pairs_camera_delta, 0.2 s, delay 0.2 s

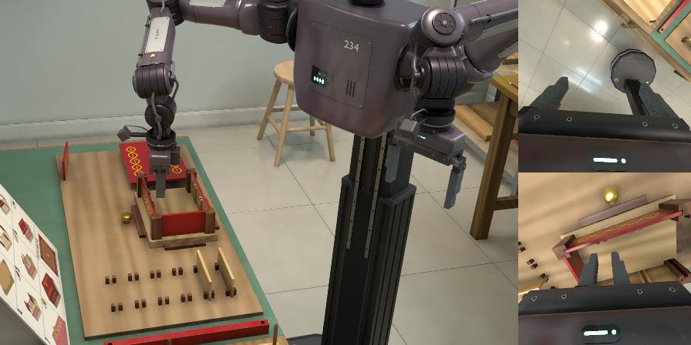R -238 42 1924, -6 87 48, -5 -49 87, 20. L 281 26 1390, -6 87 49, -74 -37 57, 110. Base. Camera 1103, 6 -87 -48

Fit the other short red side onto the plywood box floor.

R: position x=-83 y=-42 z=+63 rotation rx=-1.5 ry=+22.3 rz=+12.6 | L: position x=-1 y=-1 z=+0 rotation rx=+0.0 ry=+0.0 rz=-0.1 | base forward=+0 left=+0 turn_left=+0.0
